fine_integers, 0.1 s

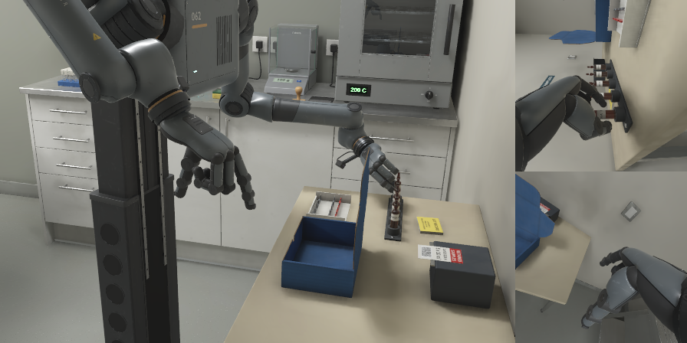R 354 -388 280, 0 0 -100, 100 0 0, 71, tips 17 -13 122, 29 105 124, 6 44 75, -13 40 67. L 482 377 52, 80 1 -60, -19 95 -25, 16, tips 17 -24 123, 26 -69 125, 6 -44 75, -13 -40 67. Base. Camera 757 -1067 613, -41 85 -35, 90 44 1
35442,-38797,28048,-22217,-22195,-7,7083,1680,-1295,12185,2895,10489,12353,560,4387,7473,-1310,4014,6651,48202,37706,5158,-3583,21857,-1673,1629,1721,-2363,12322,2553,-6912,12475,560,-4373,7532,-1310,-4015,6673,0,0,0

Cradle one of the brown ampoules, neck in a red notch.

35393,-38827,28050,-22221,-22187,-10,7044,1682,-1267,12195,2905,10494,12350,560,4385,7462,-1304,4015,6641,48367,37734,5098,-3596,21863,-1647,1602,1716,-2365,12311,2601,-6929,12481,560,-4380,7460,-1300,-4013,6602,-1,0,-1
